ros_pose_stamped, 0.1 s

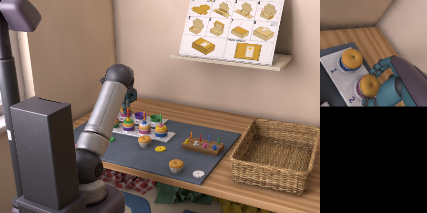R 715 275 56, 0 0 -100, 88 48 0, 56, tips 15 11 125, 23 81 126, 6 82 126, -10 41 64, -21 39 58. Camera -892 -821 830, 81 46 -37, 49 -87 -2
pose: {position: {x: 0.7151, y: 0.2752, z: 0.0558}, orientation: {x: 0.510, y: 0.860, z: 0.000, w: 0.001}}
gripper: {position: 0.0561}
thumb: {thumb_x: 0.0149, thumb_y: 0.0105, thumb_z: 0.1246}
index: {index_x: 0.0235, index_y: 0.0813, index_z: 0.1259}
middle: {middle_x: 0.0063, middle_y: 0.0819, middle_z: 0.1259}
ring: {ring_x: -0.0096, ring_y: 0.0409, ring_z: 0.0644}
little: {little_x: -0.0209, little_y: 0.0390, little_z: 0.0585}

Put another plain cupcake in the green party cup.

pose: {position: {x: 0.7150, y: 0.2751, z: 0.0560}, orientation: {x: 0.510, y: 0.860, z: 0.000, w: 0.001}}
gripper: {position: 0.0608}
thumb: {thumb_x: 0.0149, thumb_y: 0.0089, thumb_z: 0.1246}
index: {index_x: 0.0235, index_y: 0.0847, index_z: 0.1258}
middle: {middle_x: 0.0063, middle_y: 0.0853, middle_z: 0.1255}
ring: {ring_x: -0.0096, ring_y: 0.0399, ring_z: 0.0658}
little: {little_x: -0.0206, little_y: 0.0390, little_z: 0.0586}
